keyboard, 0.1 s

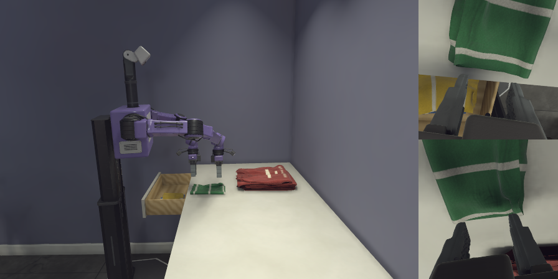R 41 555 1584, 0 100 -4, 2 4 100, 49. L -114 555 1605, 0 99 -15, -2 -15 -99, 48. Base. Camera 1456, -1 21 98, 100 3 0

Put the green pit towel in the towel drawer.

L> z3
